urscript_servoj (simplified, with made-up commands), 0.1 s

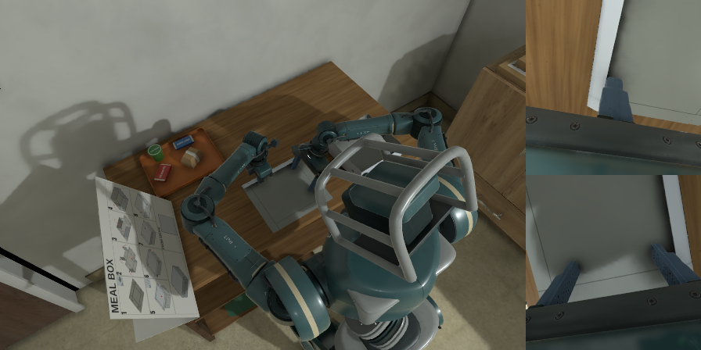R joints 79 42 -89 105 -87 64 -31, 441 -76 15, 0 43 -90, 100 0 0, 100. L joints 94 19 -101 81 -85 81 -27, 506 61 33, 0 1 -100, -100 -1 0, 0. Torso joints 298. Base. Camera -115 317 1075, 51 -22 -83, -50 -86 -8
right: servoj([1.3741, 0.7391, -1.5462, 1.8319, -1.5170, 1.1134, -0.5367])
right: rq_move(23)
left: servoj([1.6329, 0.3297, -1.7663, 1.4214, -1.4892, 1.4133, -0.4794])
left: rq_move(255)
set_torso([0.298])
set_base([0.000, 0.000, 0.0000])

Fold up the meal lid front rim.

right: servoj([1.3668, 0.7370, -1.5554, 1.8306, -1.5359, 1.1041, -0.5289])
left: servoj([1.6324, 0.3276, -1.7661, 1.4168, -1.4880, 1.4143, -0.4823])
